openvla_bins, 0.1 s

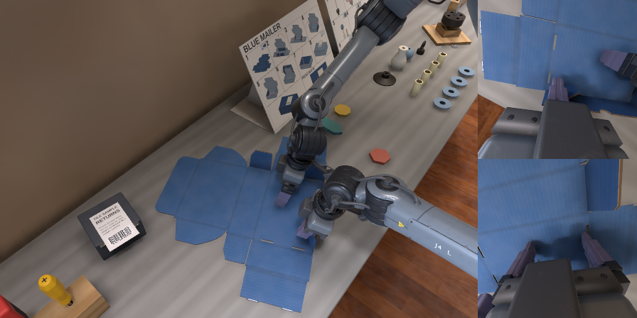R 127 81 1015, -19 60 77, 27 -73 63, 94. L 158 178 877, -25 58 77, 27 -72 64, 0. Base. Camera 1625, -1 -66 -75

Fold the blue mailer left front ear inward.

128 128 128 128 128 128 255 134 127 132 128 128 128 3 128 128 128
